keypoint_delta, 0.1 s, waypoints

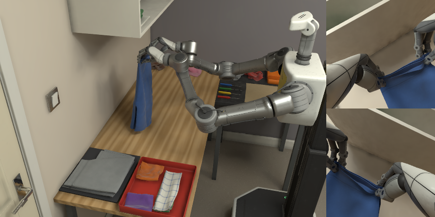R -72 719 1770, -83 56 -2, -55 -80 23, 0, tips 17 39 135, 26 54 136, 7 56 138, -11 52 132. L -112 705 1627, -72 60 35, 55 80 -24, 0, tips 17 -42 135, 26 -56 136, 9 -58 137, -11 -51 132. Base. Camera 1195, 0 53 85, 100 0 0

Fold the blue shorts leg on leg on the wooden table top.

R560555475503504498502505498t506545476i492473485m498483490r500500500 L560555474503504498502505498t507455474i492528485m496518490r500499500 B500500500
